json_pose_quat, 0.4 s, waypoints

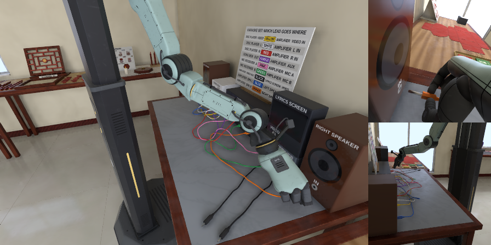R 240 -643 826, 33 -17 -93, -47 -88 0, 1, tips 19 40 128, 25 67 131, 8 55 75, -13 52 67. Base. Camera -223 -792 1310, 45 75 -49, 84 -54 -6
{"arm": {"position": [0.240, -0.643, 0.826], "rotation": [0.045, 0.953, -0.236, 0.186], "gripper": 0.001, "thumb": [0.019, 0.040, 0.128], "index": [0.025, 0.067, 0.131], "middle": [0.008, 0.055, 0.075], "ring": [-0.013, 0.052, 0.067]}, "base": [0.000, 0.000, 0.000]}

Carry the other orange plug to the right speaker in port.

{"arm": {"position": [0.255, -0.648, 0.826], "rotation": [0.045, 0.953, -0.235, 0.186], "gripper": 0.000, "thumb": [0.021, 0.049, 0.125], "index": [0.027, 0.058, 0.125], "middle": [0.008, 0.054, 0.075], "ring": [-0.013, 0.052, 0.066]}}
